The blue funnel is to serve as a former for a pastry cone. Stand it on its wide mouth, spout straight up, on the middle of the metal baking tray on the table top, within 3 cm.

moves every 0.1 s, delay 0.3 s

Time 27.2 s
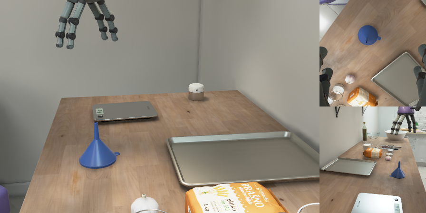C519 R455534473500600500560500580126t518426647i518574647m482574647r482426647e384498440

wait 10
R499504500499499498500t500506500i500494500m500494500r500506500
R497509499498498496500t500512500i500489500m500489500r500511500
R495514498497497493500t500511500i500489500m500489500r500511500
R495518497496496490500t500509499i500489499m500489499r500511499
R494522497494494488500t500506500i500489500m500489500r500511500
R493525498493493487500t500505500i500489500m500489500r500511500
R492526497494493486500t500506500i500488500m500488500r500512500
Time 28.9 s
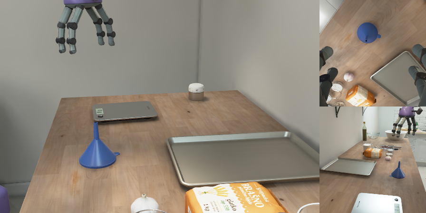C519 R454539472508600497557498582109t518438647i518562647m482562647r482438647e375495438

R491526496494493485500t500507500i500489498m500489498r500511498
R492527496493494485500t500508500i500489494m500489494r500511494
R493527497493494486500t500508500i500488488m500488488r500512488
R493527497493493486500t500508498i500487486m500487486r500513486
R492527496493493486500t500509494i500489489m500489489r500511489
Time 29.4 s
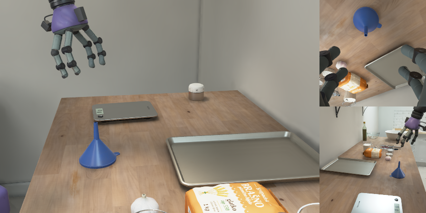C519 R451551470532594488546496589085t518446647i518547646m482547646r482453646e359493436

R492527497494494486500t500509491i500497495m500497495r500503495
R493527497494494486500t500510488i500498498m500498498r500502498
R493524497494494488500t500511489i500499500m500499500r500501500
R494521497495495489500t500507498i500496499m500496499r500504499
R496518497496496491500t500499505i500493498m500493498r500507498
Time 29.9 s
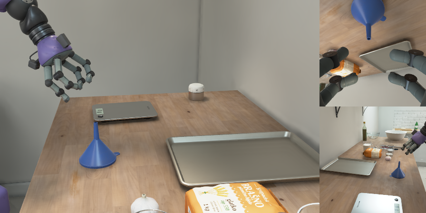C519 R448568468560578482532497595052t518462640i518530631m482530631r482470631e344493435

R496515498497496494500t500496503i500499500m500499500r500501500
R497512499498498496500t500501496
R498510499t500504493i500503501m500503501r500497501
R499506499t500504495
Rt500499500i500499500m500499500r500501500
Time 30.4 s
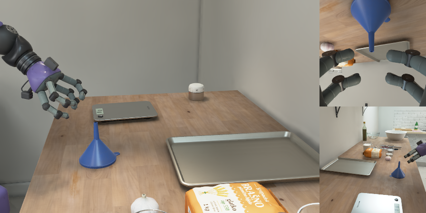C519 R446578466573566482524500597042t518467637i518525630m482525630r482475630e341494437

Rt500501500i500501500m500501500r500499500
hold
Ri500501500m500501500r500499500
R504502499
R509505498
R515509496
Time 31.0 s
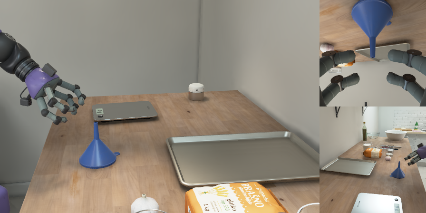C519 R445580466574564482524500597041t518471631i518528630m482528630r482472630e342494437

R519512495t500503500i500497500m500497500r500503500
R522513494t500506500i500495500m500495500r500505500
R523513494
R520510495i500495500m500495500r500505500
R517507496t500502500i500495500m500495500r500505500
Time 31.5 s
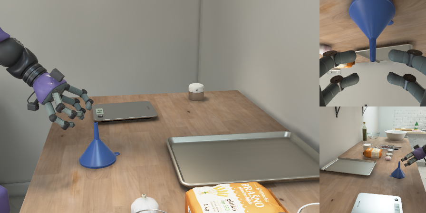C519 R451584465574565482524500597040t518472631i518528630m482528630r482472630e351493438

R512503497500499499500
R507501498t500502500
R503501499t500500499i500498499m500498499r500502499
Rt500502498i500495498m500495498r500505498
Rt500499500i500499500m500499500r500501500
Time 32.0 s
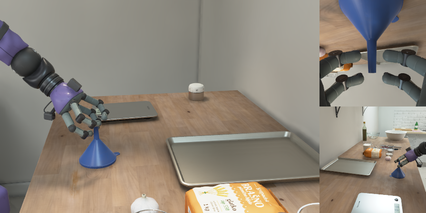C519 R462589462574564482523500597026t518478631i518520630m482520630r482480630e364493438

R499499500t500502499i500497499m500497499r500503499
Rt500502501i500500501m500500501r500500501
Rt500505501i500496501m500496501r500504501
Rt500505501
Rt500505501i500496501m500496501r500504501
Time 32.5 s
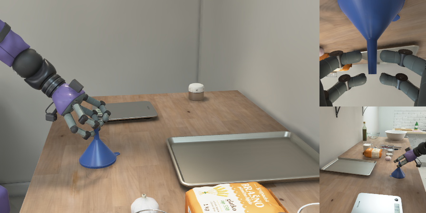C519 R463589462575564482523500597022t518479630i518517629m482517629r482483629e365494438

Rt500504500i500495500m500495500r500505500
Rt500504500i500495500m500495500r500505500
Rt500499500i500500499m500495500r500505500
Ri500501499m500495500r500505500
Rm500495500r500505500
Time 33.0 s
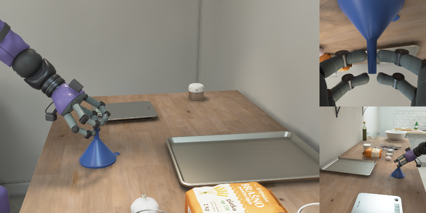C519 R462589462575564482523500597012t518486631i518513631m482512631r482488631e365494438

Rt500503499i500496499m500498499r500502499
Rt500506497i500492497m500496497r500504497
hold
Ri500493497m500496497r500504497
Rt500505498
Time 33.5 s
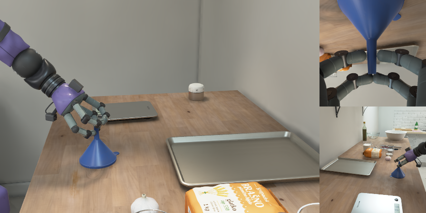C519 R462589462575564482523500597011t518486631i518512631m482507631r482493631e365494438

hold
hold
R500493500
R500486500
R500479500
R500474500
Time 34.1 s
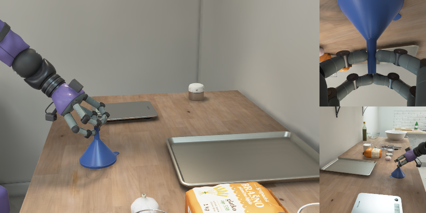C519 R462589462575564482523500597009t518487631i518512631m482506630r482494630e365494438

R500478500
R500485500
R500493500
hold
R500499500
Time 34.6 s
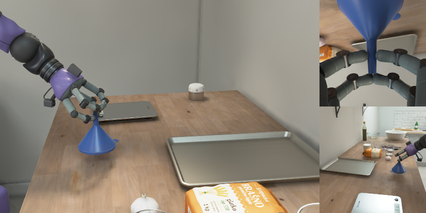C519 R462578462575564482523500597009t518487631i518512631m482506630r482494630e355493438

hold
R501499500
R507499500
R515499500500499500500
R525498500500497500500
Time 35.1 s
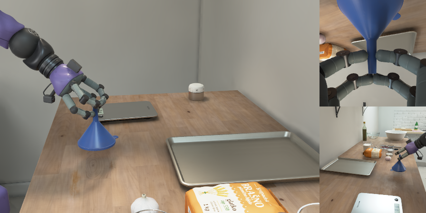C519 R463577462575564482523500597009t518487631i518512631m482506630r482494630e354493438

R533497500500496500500
R542497501500494500500
R550497501500493500500
R553497500500493500500
R552498501500494500500
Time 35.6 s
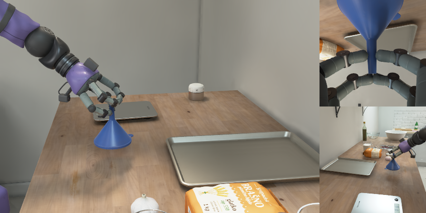C519 R475576462575564486518500598009t518487631i518512631m482506630r482494630e363493437

R552499501500494499500
R553499501500493499500
R553499500500493499500
R553499501501493499500
R553499502501493500500
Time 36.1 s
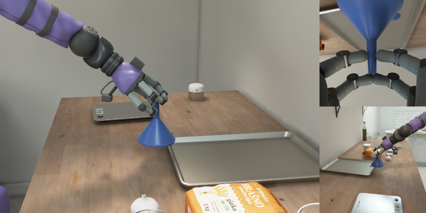C519 R504575463576565495506500600009t518487631i518512631m482506630r482494630e386499433

R553500501500493500500
R552501501500493499500
R550502501500493499500
R546508501500494499500
R540513501500495499500
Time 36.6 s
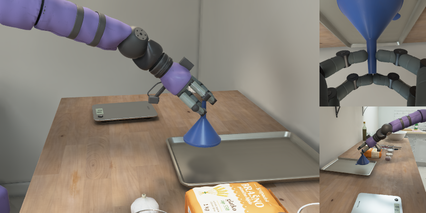C519 R537575464576565506492500600009t518487631i518512631m482506630r482494630e416516425

R531517501
R524519500
R517517501
R512515501
R507510500
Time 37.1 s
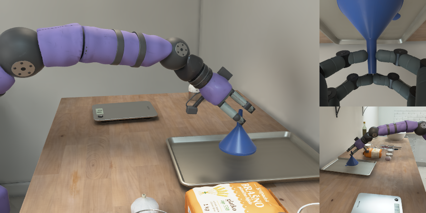C519 R557583465575565512485500599009t518487631i518512631m482506630r482494630e433537426

R504507500
hold
R500501500
hold
hold
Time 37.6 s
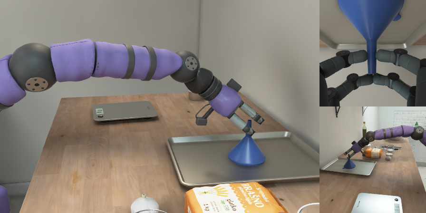C519 R561588465576564512485500599009t518487631i518512631m482506630r482494630e436542427

Rt500502499i500496498m500498499r500502499
Rt500500501i500499500m500499500r500501500
Rt500499500i500501500m500501500r500499500
Rt500498500i500502500m500502500r500498500
Rt500498500i500503500m500503500r500497500
Rt500497500i500503500m500503500r500497500
Rt500494499i500506500m500510500r500490500
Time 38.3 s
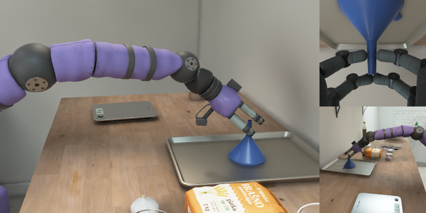C519 R561589465576564512485500599012t518485632i518513631m482507630r482493630e436542427

Rt500496499
Rt500498499m500508500r500492500
Ri500501500m500504501
Rt500501500r500498501
hold
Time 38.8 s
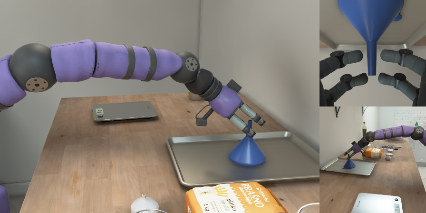C519 R561589465576564512485500599023t518480631i518519631m482516630r482484630e436542427

R498497500t500496500i500504499m500505500r500495500
R495493499t500490501i500510500m500510500r500490500
R489487498t500486503i500515503m500515503r500485503
R484482498t500485508i500516508m500516508r500485508
R479475497i500511507m500511507
R475471496r500494505
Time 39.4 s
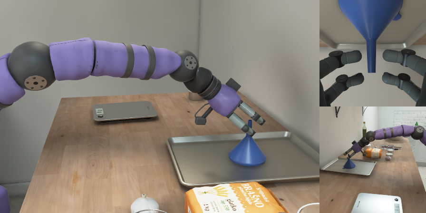C519 R559587465576564512485500599034t518474631i518525631m482525631r482475631e434538426

R475471496t500499501
R477474496t500499500
R481478497t500500499
R485482498t500500499
R489487498t500501500
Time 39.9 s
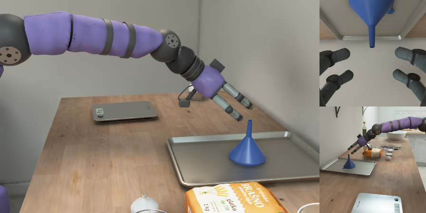C519 R547573463576564512485500599060t518462639i518538638m482538638r482462639e423523422

R492491499t500500501
R495494499
hold
hold
hold
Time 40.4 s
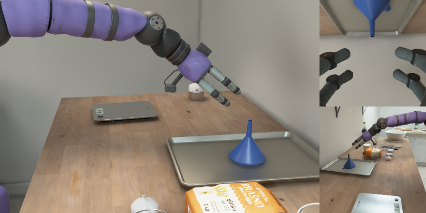C519 R541565462576564512485500599060t518462639i518538638m482538638r482462639e417518421

hold
hold
hold
hold
hold
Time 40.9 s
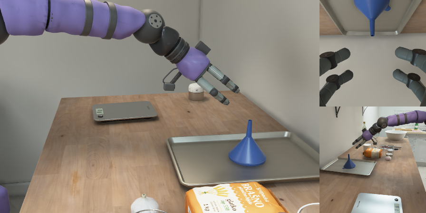C519 R540565462576564512485500599060t518462639i518538638m482538638r482462639e417518421

hold
hold
hold
hold
hold
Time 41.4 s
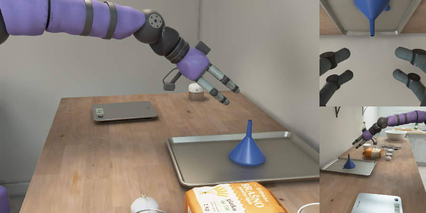C519 R540565462576564512485500599060t518462639i518538638m482538638r482462639e417518421

done
